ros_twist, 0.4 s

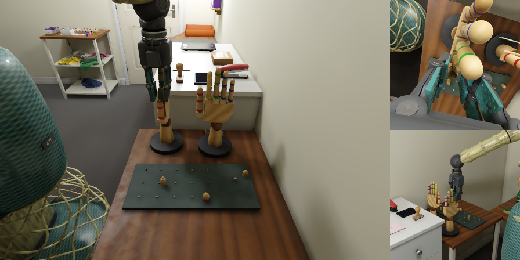R 579 32 240, 1 1 -100, 100 -4 1, 27. Base. Camera 674 -525 506, 2 81 -58, 100 -1 2

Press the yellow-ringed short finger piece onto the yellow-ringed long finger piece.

twist: {linear: {x: -0.002, y: -0.001, z: 0.018}, angular: {x: 0.00, y: 0.00, z: 0.00}}
gripper: {position: 0.026}
cmd_vel: {linear: {x: 0.000, y: 0.000}, angular: {z: 0.000}}
